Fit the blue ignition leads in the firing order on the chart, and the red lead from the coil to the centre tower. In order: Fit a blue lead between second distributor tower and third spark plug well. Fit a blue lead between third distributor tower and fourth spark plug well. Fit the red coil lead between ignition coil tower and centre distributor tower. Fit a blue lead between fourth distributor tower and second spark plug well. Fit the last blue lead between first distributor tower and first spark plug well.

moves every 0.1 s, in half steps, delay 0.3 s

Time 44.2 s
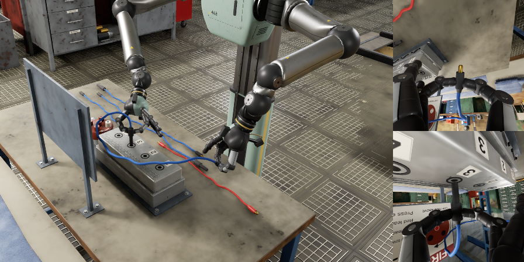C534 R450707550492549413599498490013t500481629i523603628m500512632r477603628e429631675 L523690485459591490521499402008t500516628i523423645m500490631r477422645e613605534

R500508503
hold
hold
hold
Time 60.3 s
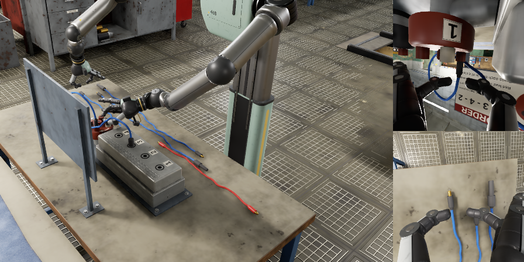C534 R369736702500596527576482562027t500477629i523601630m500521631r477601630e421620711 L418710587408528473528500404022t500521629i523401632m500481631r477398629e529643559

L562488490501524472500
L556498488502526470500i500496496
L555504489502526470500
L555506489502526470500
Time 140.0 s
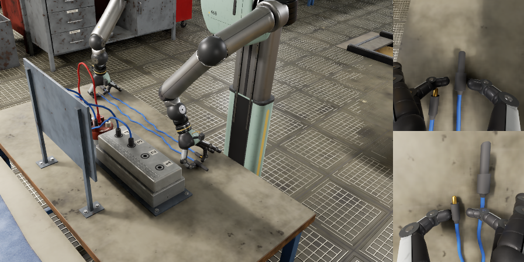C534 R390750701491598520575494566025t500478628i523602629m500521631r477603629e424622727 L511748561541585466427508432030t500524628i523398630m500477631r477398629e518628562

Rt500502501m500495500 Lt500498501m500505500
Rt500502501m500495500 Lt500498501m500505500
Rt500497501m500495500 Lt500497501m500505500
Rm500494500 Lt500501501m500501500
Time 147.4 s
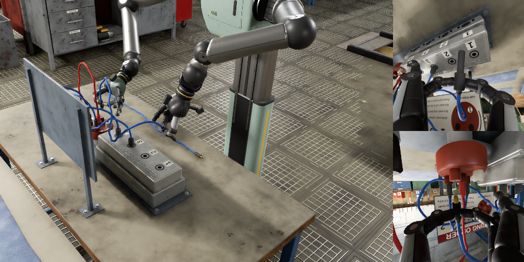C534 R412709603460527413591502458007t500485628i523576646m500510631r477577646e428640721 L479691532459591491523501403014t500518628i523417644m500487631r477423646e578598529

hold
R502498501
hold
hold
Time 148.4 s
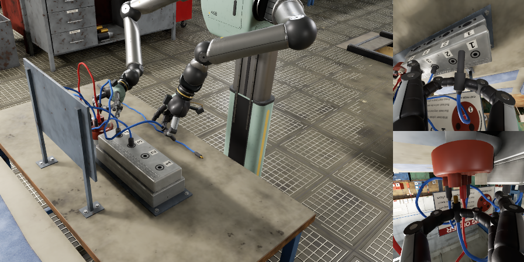C534 R411711601458518411591502458008t500484629i523576646m500510631r477577645e430645718 L478691532459591491523501403014t500518628i523417644m500487631r477423646e578598529

R502504501503500497500 L502498501
R504512501504500495500e497494492
R504514501504500495500
R503514500503500497500
R502512501
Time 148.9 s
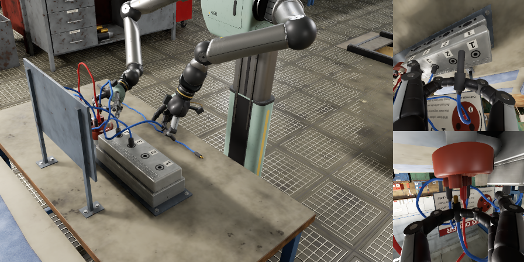C534 R411712602458519411591501458008t500484629i523576646m500510631r477577645e430645717 L478691532459591491523501403014t500518628i523417644m500487631r477423646e578598529

R502506501
R502502501
hold
hold
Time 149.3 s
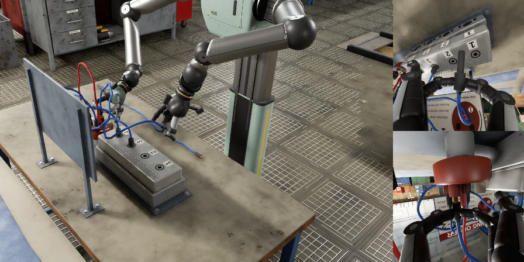C534 R411715601459521411591500458008t500484629i523576646m500510631r477577645e430645717 L478691532459591491523501403014t500518628i523417644m500487631r477423646e578598529

hold
Rt500512493i500501499m500482487r500501500
Rt500513492m500479485
Rt500516490m500475481
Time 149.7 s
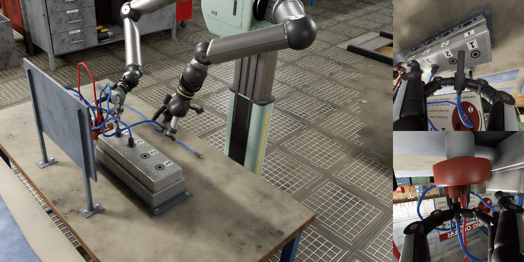C534 R411715601459521411591500458008t500484629i523577645m500510631r477577645e430645716 L478691532459591491523501403014t500518628i523417644m500487631r477423646e578598529

R503502503501500498500t500518488m500473478
R503504503503500497500t500519487m500471476
R502510504
R503516503
R503518503m500471475
R503518505
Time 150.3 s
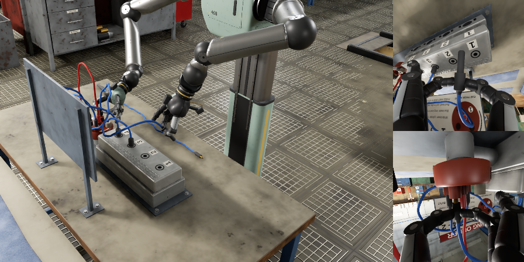C534 R411716601459522412591499458007t500485628i523577645m500510631r477578645e430645716 L478691532459591491523501403014t500518628i523417644m500487631r477423646e578598529

R503522505
R503524505
hold
R503516505 Lt500490495i500494496m500518488r500499499
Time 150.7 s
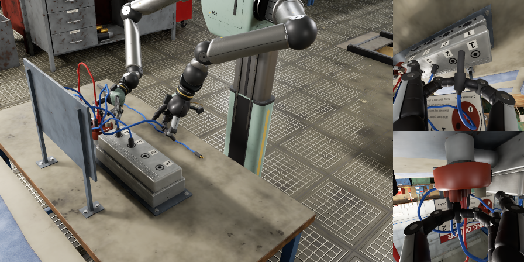C534 R411717601459522412591499458007t500485628i523577645m500510631r477578645e431647716 L479691532458591491523501403014t500518628i523417644m500487631r477423646e578598529

Lt500488494m500521486
Lt500486492m500523483
Lt500489494i500496497m500519487r500502501
Lt500492496m500515491
Li500495497r500501501
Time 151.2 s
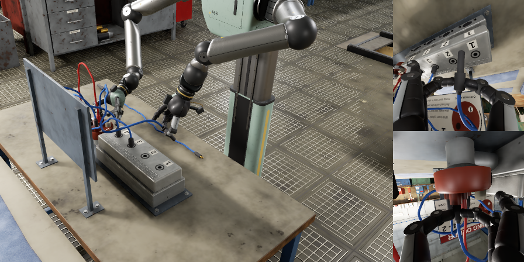C534 R411718601459522412591499458007t500485628i523577645m500510631r477578645e431647715 L479691532458591491523501403013t500518628i523417644m500487631r477423645e578598529

R505510504
R503504503
R503500503 Lt500491496m500516490r500499499
R503494503 Lm500515491
hold
R502494501500500500500t500518488m500472477
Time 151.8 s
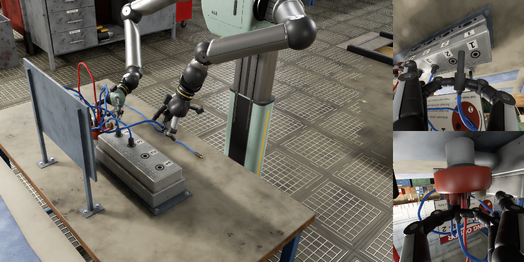C534 R411718601459523412591499458007t500485628i523577645m500510631r477578645e431647716 L478692532459591491523501403013t500519628i523414642m500487631r477423646e578598529

Rt500516490i500499501m500474480r500499500
hold
Rt500518488m500472477 Lt500489495m500518489
Rt500519487i500501500m500471475r500501500 Lt500491496m500515491
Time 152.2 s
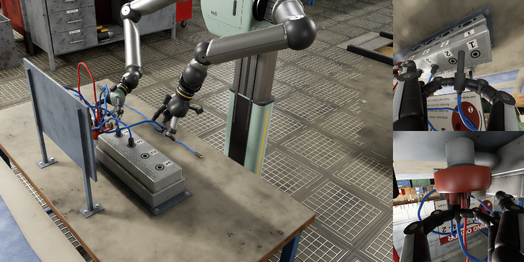C534 R411718601459524412591499458007t500485628i523577645m500510631r477578645e430646716 L478691532459591491523501403013t500519628i523413642m500487631r477423645e578598529

Ri500501500 Lm500516490
Li500493495m500515491r500495498
Lr500484491
Li500493495r500481489
Li500493495r500482488
Li500493495r500487490
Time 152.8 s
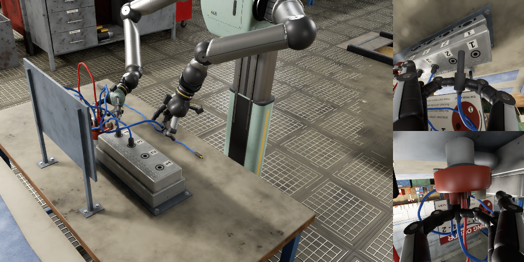C534 R411718601459523412591499458007t500485628i523578646m500510631r477578645e431646716 L478691532459591491523501403013t500519628i523411640m500487631r477417642e578598529

Li500493494
Li500493494
Li500493494
hold
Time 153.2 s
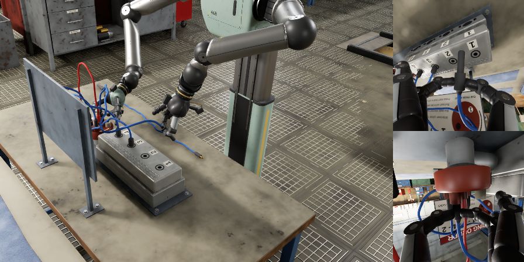C534 R411718601459523412591499458007t500485628i523578646m500510631r477578645e431646716 L478691532459591491523501403013t500519628i523404635m500487631r477398630e578598529

hold
R503496503t500511494m500481488 L495502503499506502500
R503498503t500501499m500497499 L488506505499514504500
Rt500499500m500499500 L482510505498522506500
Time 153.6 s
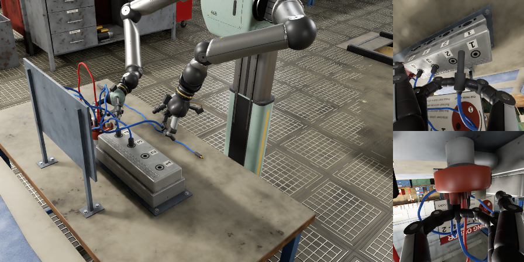C534 R411718601459523412591499458007t500485628i523578646m500510631r477578645e431646716 L478691532459591491523501403014t500519628i523398630m500487631r477397629e578598529

R503498505m500500499 L478514504498526509500
R507494514t500500499m500500499 L471518506497528513500
R513488525t500499499m500500499 L469518508497528519500
R518480537t500496499m500504499e495482524 L473514506499518523500
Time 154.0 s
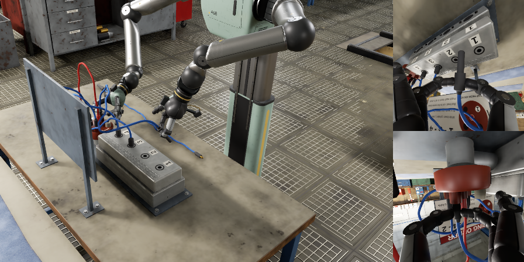C534 R411718602459523412591499458011t500483629i523578646m500511632r477578645e431646716 L474694533454589496509500400014t500519628i523398629m500487631r477397629e577600529

R523472547t500494500i500512493m500508500r500512494 L480510504500508527500
R525458554502498501500t500496501i500514492r500516491 L485508505502502528500
R523448559504496501500t500499501i500514492r500515491 L488508505502500525500
R510460567515490498500i500513491r500511492 L487508502502500525500
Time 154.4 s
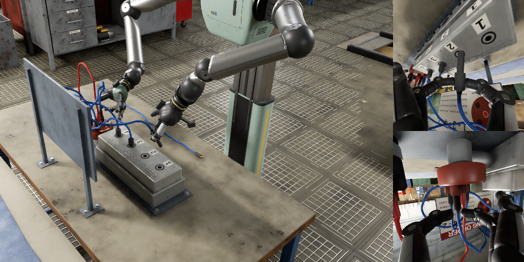C534 R414714609459524412590499457016t500480628i523580644m500514631r477580644e430642723 L467698534441580503495500400014t500519628i523398629m500488631r477397629e579606529

R498484570525484495500i500511492r500510492 L486508501500500524500
R489500565529482494500t500501500i500508493r500508494 L486508501500500524500
R486512559532480494500 L486508501502500525500
R485514556532480494500i500503497r500502498 L489508501502500525500e502530504
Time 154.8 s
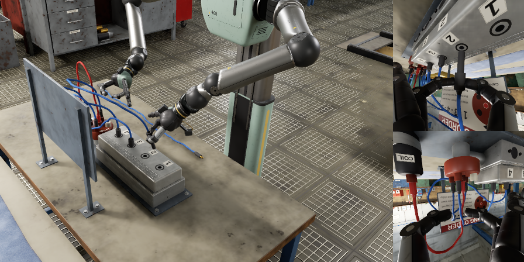C534 R417706623465534413593502464022t500479629i523598633m500519631r477597634e430629739 L464700535427568504494500400014t500519628i523398629m500488631r477397629e584613529

R485514556532480494500i500503498 L489508501500498524500
R484514555534480495500r500502498 L489506501500498521500
R483514556535482493500i500503497r500504496 L493506502501500517500
R483514556535482493500r500504496 L497502503
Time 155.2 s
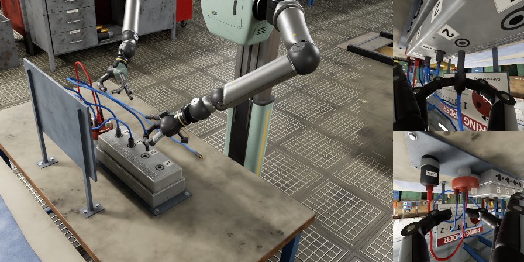C534 R414710635479555419598505478022t500480629i523600632m500519631r477600632e433618750 L460701535416554504495500400014t500519628i523398629m500488631r477397629e585619530

R483514556534480495500i500501499r500503497
R484514555534482495500e491482489 L503498500499500502500
R484514555534482498500r500503498e488482484 L503498500
R485516553534482498500e483488474
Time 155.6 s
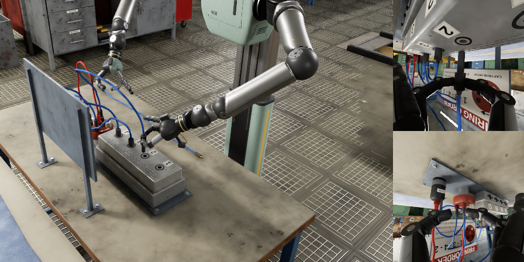C534 R411713648493574433600504494022t500480629i523602629m500519631r477600632e435613754 L459702535412548505495500400014t500519628i523398629m500488631r477397629e585623530

R485518553535482499500e479488469
R485516553536482502500
R485516553534482503500
R484516555533482505500e482500469
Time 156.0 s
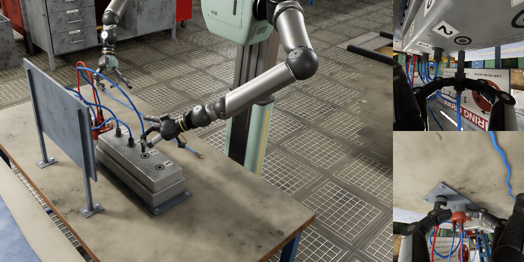C534 R407717660502588453600502508022t500480629i523603629m500519631r477602630e433609751 L459702535412547504495499400014t500519628i523398629m500488631r477397629e585623530

R485516553533480505500e481504464
R488516553534480506500e479500460 L502498501
R488518553533482508500
R485516553532482509500
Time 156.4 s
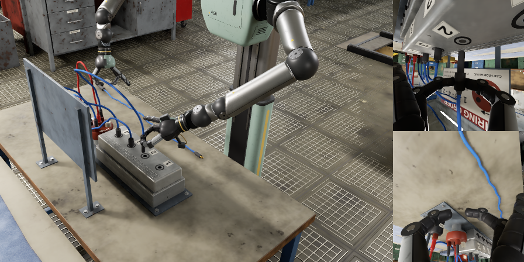C534 R404721673505597476597501522022t500480629i523603629m500519631r477602629e430609746 L459703535412548505495499400014t500519628i523398629m500488631r477397629e585623530

R487516555533482510500e485510463
R488518553533482510500
R490520555532482512500
R487518555531482513500e491516474
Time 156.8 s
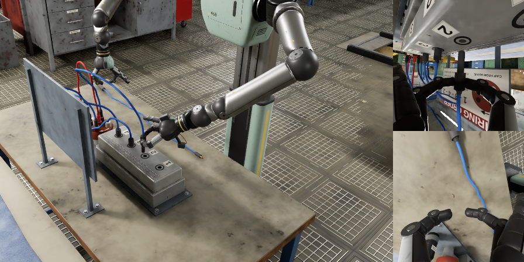C534 R400725685500600501593500536022t500480629i523603629m500519631r477602629e427609739 L459702535412548504495499400014t500519628i523398629m500488631r477397629e585623530

R489516552531482513500e493522475
R491518553531482513500e491518468
R490518555531482513500
R489516552531482513500
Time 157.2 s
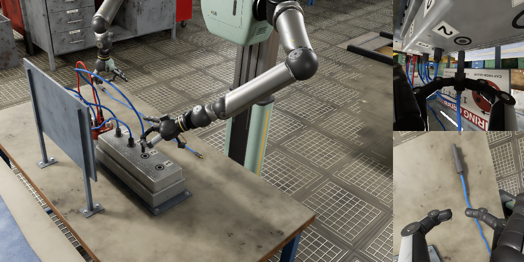C534 R397729698490597523587498548022t500480629i523603629m500519631r477602629e425612734 L459703535412548505495499400014t500519628i523398629m500488631r477397629e585623530

R491516550529482512500
R492516546525484511500
R493512539522486511500
R496508531519490509500
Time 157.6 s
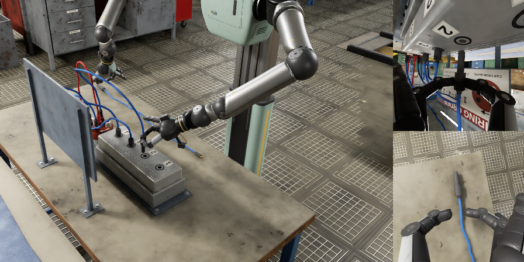C534 R394733709477588542580493559022t500480629i523603629m500519631r477602629e423615728 L459702535412548504495499400014t500519628i523398629m500488631r477397629e585623530

R497506524513492506500
R499504513
hold
hold
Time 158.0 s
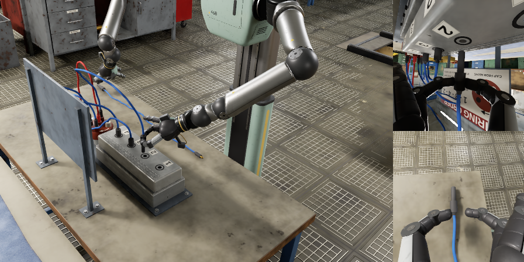C534 R392735716468580551575489565022t500480629i523603629m500519631r477602629e423619724 L459702535412548505495499400014t500519628i523398629m500488631r477397629e585623530

Rt500498500m500502499 L506504500
Rt500495500m500505499 L508510499501500498500
Rm500504500 L508512499
L507510501501500498500
hold
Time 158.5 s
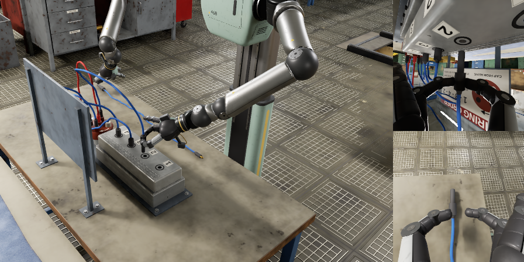C534 R392736717467579551575489565023t500479629i523603629m500520630r477602629e423619724 L459703535412548505495500400014t500519628i523398629m500488631r477397629e585624530

hold
hold
hold
L502506501498500499500
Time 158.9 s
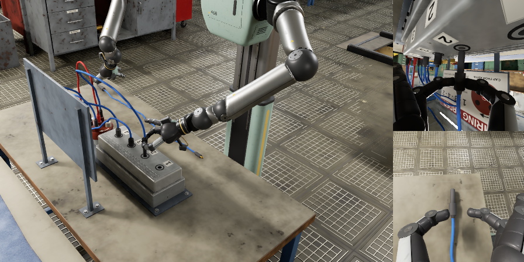C534 R392736717467579551575489565030t500475629i523603629m500523631r477602629e423619724 L460705534413549505495501400014t500519628i523398629m500488631r477397629e585624530

L502514501
L502516501
L502512501
L502510501
L502508501
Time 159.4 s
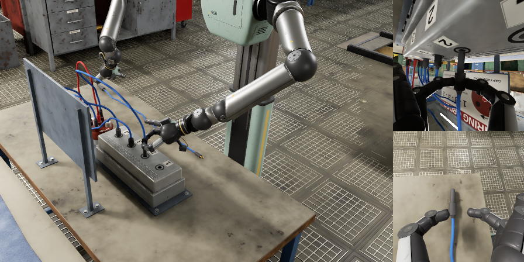C534 R392736717467579551575489565030t500475629i523603629m500523631r477602629e423619724 L460708535413549505495500400014t500519628i523398629m500488631r477397629e584625531

hold
hold
hold
L503508500
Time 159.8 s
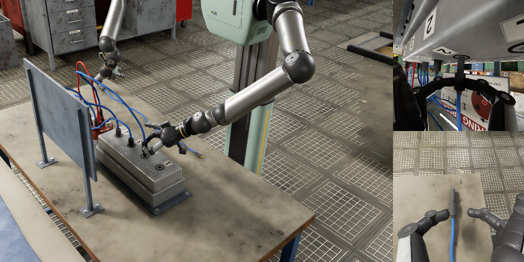C534 R392736717467579551575489565030t500475629i523603629m500523631r477602629e423619724 L460710535413549505495500400014t500519628i523398629m500488631r477397629e583627531

L503518500
L504524501
R502498501 L504530501
L503532500
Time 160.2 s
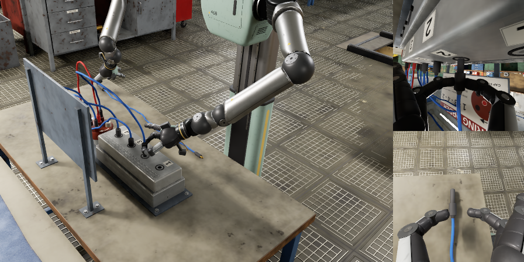C534 R392736717467579551575489565030t500475629i523603629m500523631r477602629e423619724 L460711534413549505495500400013t500519628i523398629m500487631r477397629e583628531

L504538501
L507542501501500496500
L504534501
L504524501e485508502
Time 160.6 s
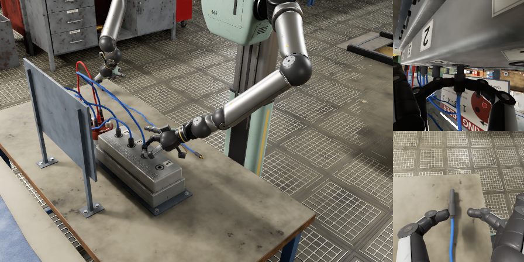C534 R392736717467579551575489565030t500475629i523603629m500523631r477602629e423619724 L460715535413548505495500400013t500518627i523398629m500487630r477397629e581631532

hold
hold
hold
L504512501
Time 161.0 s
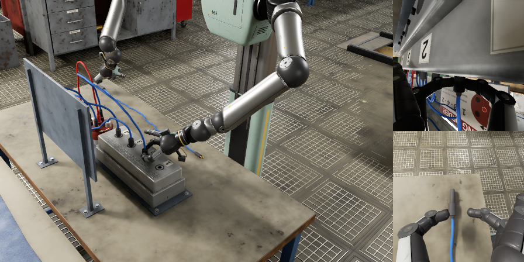C534 R392736717467579551575489565030t500475629i523603629m500523631r477602629e423619724 L459717534413549505495500400013t500518627i523398629m500487630r477397629e580631532

L504506501
L502500501
L502496501
L502496501
L500496500
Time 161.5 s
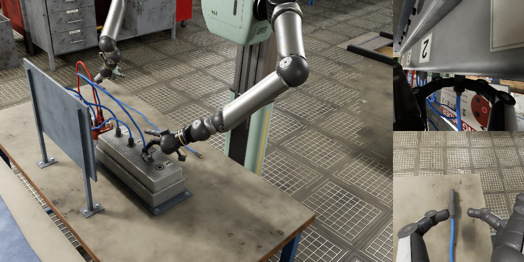C534 R392736717467579551575489565030t500475629i523603629m500523631r477602629e423619724 L460717534413550505495500400013t500518627i523398629m500487630r477397629e580630532

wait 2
L500498500t500496498m500508496
L500500500t500500499m500501500
Lt500501500m500500501
L504500501t500501500m500500499
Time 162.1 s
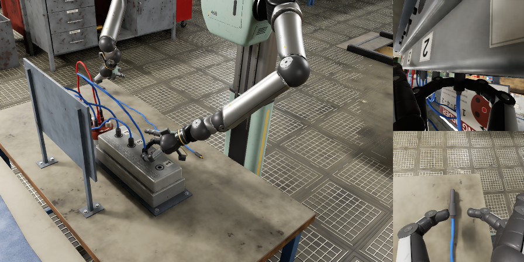C534 R392736717467579551575489565030t500475629i523603629m500523631r477602629e423619724 L460717534413550505495500400015t500519627i523398629m500486631r477397629e580630532

L513494501t500501500m500500499
L527488500t500501500m500499499
L541478499t500505500m500495499
L551470499t500504501m500493500
L558458500t500502501
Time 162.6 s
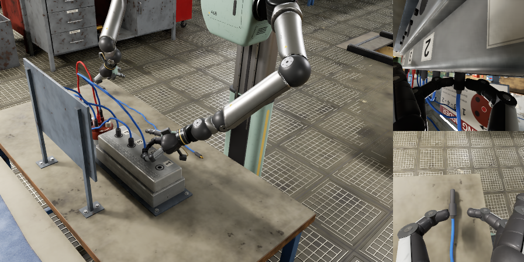C534 R392736717467579551575489565030t500475629i523603629m500523631r477602629e423619724 L462716534413550505495500400017t500520627i523398629m500485630r477397629e583629532

L560450504498504496500t500500501m500497501
L555466516496510486500
L549490529495516475500r500500501
L539510534494520468500e495460493
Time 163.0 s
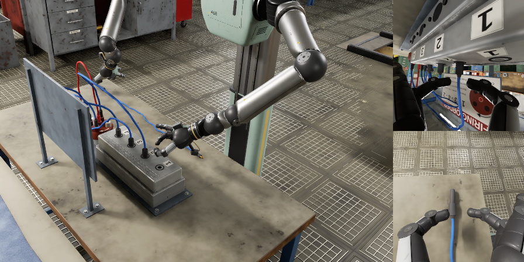C534 R392736717467579551575489565030t500475629i523603629m500523631r477602629e423619724 L474708534414551505494499400027t500523628i523398629m500479630r477397629e596622531

L531520535494520468500
L527524536494520468500
L527524539494520468500
L528522538491520468500
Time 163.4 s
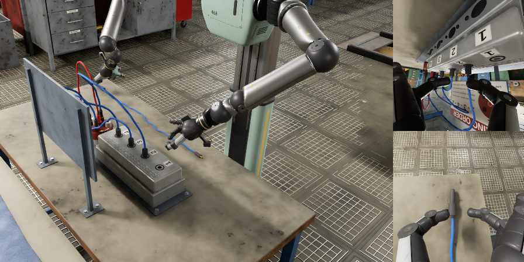C534 R392736717467579551575489565030t500475629i523603629m500523631r477602629e423619724 L483709541428568512481498402027t500523628i523398629m500478631r477398629e598615530

L528524538491520468500
L528526538491520468500
L529526536488518468500
L529524536487518470500e439498500
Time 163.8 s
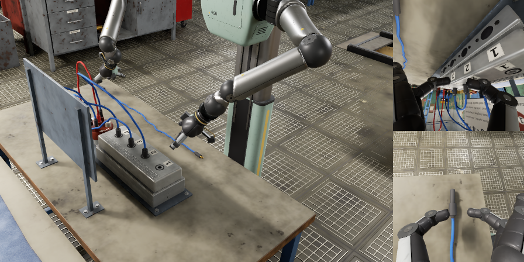C534 R392736717467579551575489565030t500475629i523603629m500523631r477602629e423619724 L489715549448583517466498406027t500523629i523398629m500478631r477398630e590611529

L527524536487520470500e438502501
L528524538487520470500e427500505
L528524538484518470500e414496510
L530526539482518471500
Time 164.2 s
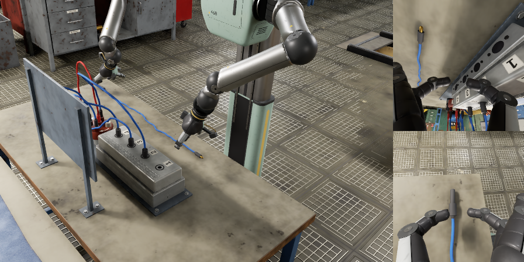C534 R392736717467579551575489565030t500475629i523603629m500523631r477602629e423619724 L496721557470594515453499412027t500523629i523398629m500478631r477398630e578610529

L528526538484518473500
L528526538484520473500
L529526536481520473500
L529526536481518473500
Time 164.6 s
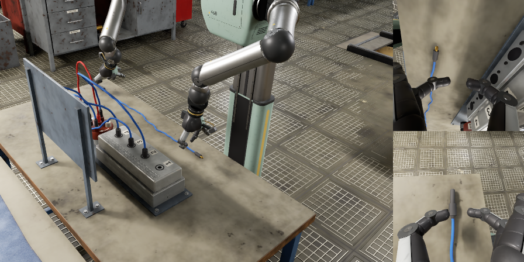C534 R392736717467579551575489565030t500475629i523603629m500523631r477602629e423619724 L502726565492600505441500419027t500523629i523398629m500478631r477398630e561610532

L528524535483518474500
L525522532484516478500
L522518527486514483500
L518514521489510485500
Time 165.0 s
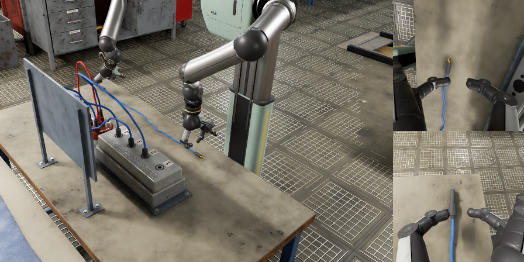C534 R392736717467579551575489565030t500475629i523603629m500523631r477602629e423619724 L508732572512599492430503429027t500523629i523398629m500478631r477398630e541614540

L514510515492508488500
L509506508495504493500
L506502502
hold
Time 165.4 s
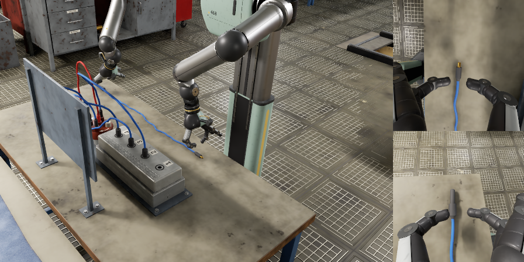C534 R392736717467579551575489565030t500475629i523603629m500523631r477602629e423619724 L511735577522596482424505435027t500523629i523398629m500478631r477398630e530618548

hold
hold
R496516502500502500500 L503518500
R492536503500506500500e502534483 L503538500e492524512
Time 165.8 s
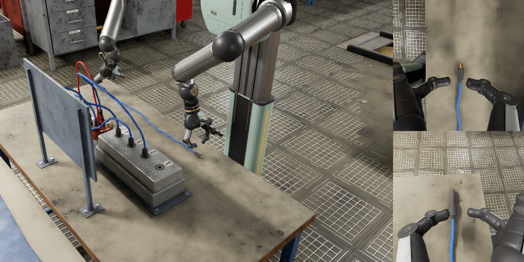C534 R392736717467579551575489565030t500475629i523603629m500523631r477602629e423619724 L512736577523595481424505435027t500523629i523398629m500478631r477398630e530618548

R490546502500506503500e504542480 L503550500500498500500
R492546501500504503500e506542481 L500550500e502542510
R497538500500502500500e506536487 L503540500e510544506
R503526500e507526492 L504528501e510534504
